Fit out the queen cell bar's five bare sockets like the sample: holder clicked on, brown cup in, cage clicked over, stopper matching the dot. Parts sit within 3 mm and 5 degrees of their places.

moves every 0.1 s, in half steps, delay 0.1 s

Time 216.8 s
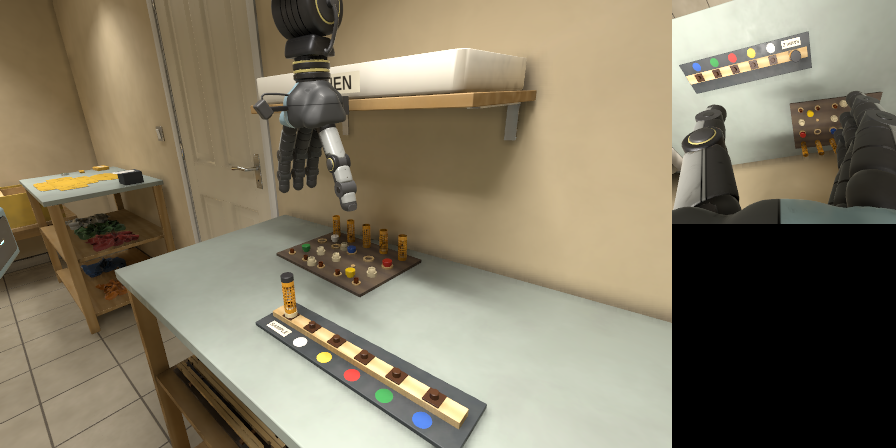C519 R492537399500600499449500586152t500408676i530590678m500590678r470590678e432396332

hold
Ri500503499r500503499
Ri500513494r500513494
Ri500520490r500520490
Ri500528483r500528483
Ri500522485r500522485
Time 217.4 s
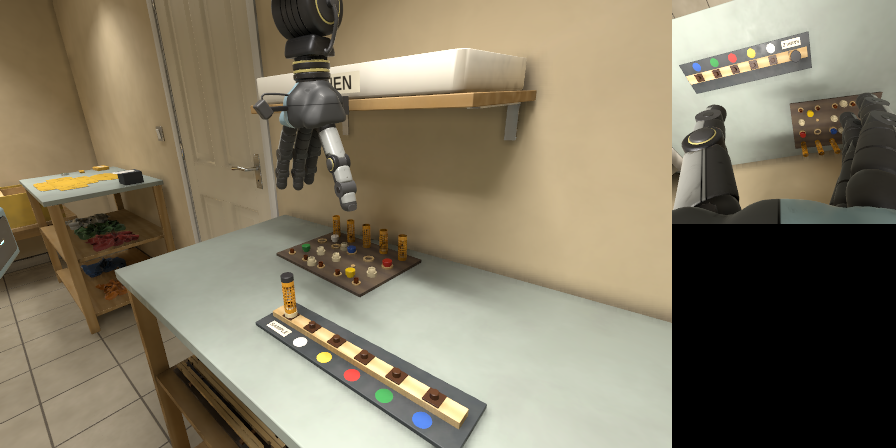C519 R492537399500600499449500586152t500408676i530610668m500590678r470610668e432396332

Ri500512491r500512491
Ri500506495r500506495
hold
hold
R489498505500498500500t500504500i500502498m500497500r500502498
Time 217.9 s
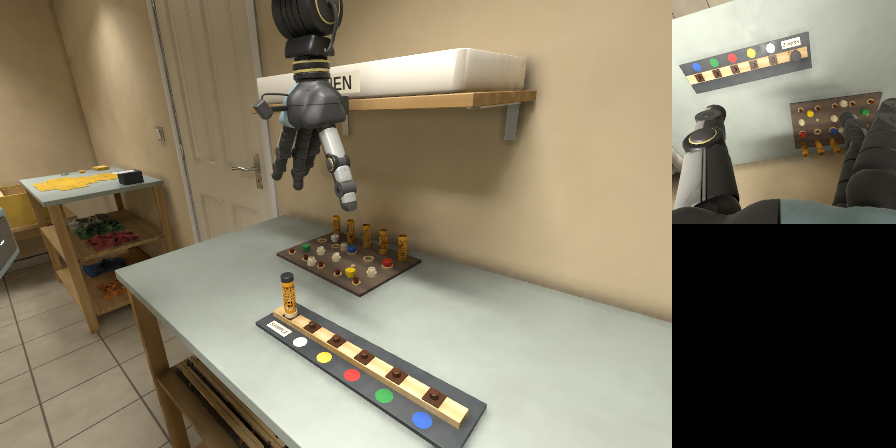C519 R492537399500600499449500586152t500407676i530623659m500590678r470623659e432396332

R472496511500496500500t500507500m500493500
R444496524500490500500t500510500m500490500
R418498535500482500500t500510499m500490499
R405500541500478500500t500510499m500490499
